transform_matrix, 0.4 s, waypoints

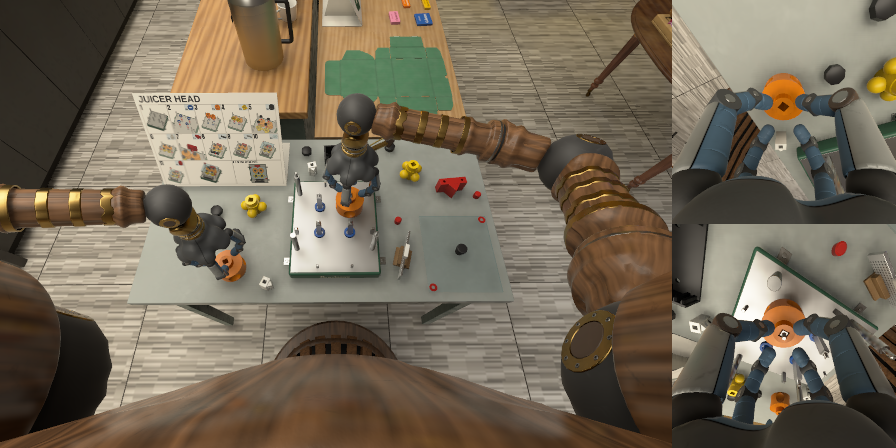R 566 -41 147, -1 0 -100, -97 26 1, 45, tips 0 -32 178, 32 0 178, 0 32 179, -32 0 179. L 377 318 104, 0 -1 -100, 92 39 0, 52, tips 0 36 179, 35 0 178, 0 -35 178, -35 0 179. Base. Head 0 64. Camera 98 2 885, 44 0 -90, 0 -100 0
right matrix: -0.259 -0.966 -0.007 0.566 -0.966 0.259 -0.003 -0.041 0.005 0.006 -1.000 0.147; gripper: 0.045; thumb: 0.000 -0.032 0.178; index: 0.032 0.000 0.178; middle: 0.000 0.032 0.179; ring: -0.032 0.000 0.179
left matrix: -0.390 0.921 0.000 0.377 0.921 0.390 -0.006 0.318 -0.005 -0.002 -1.000 0.104; gripper: 0.052; thumb: 0.000 0.036 0.179; index: 0.035 0.000 0.178; middle: 0.000 -0.035 0.178; ring: -0.035 0.000 0.179
base: 0.000 0.000 0.000
head: 0.001 1.116

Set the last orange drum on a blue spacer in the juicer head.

right matrix: -0.276 -0.961 -0.009 0.572 -0.961 0.276 -0.004 -0.050 0.006 0.008 -1.000 0.161; gripper: 0.051; thumb: 0.000 -0.035 0.179; index: 0.036 0.000 0.178; middle: 0.000 0.036 0.179; ring: -0.035 0.000 0.179
left matrix: -0.461 0.887 0.000 0.377 0.887 0.461 -0.007 0.318 -0.006 -0.003 -1.000 0.109; thumb: 0.000 0.036 0.178; index: 0.036 0.000 0.178; middle: 0.000 -0.036 0.178; ring: -0.036 0.000 0.179
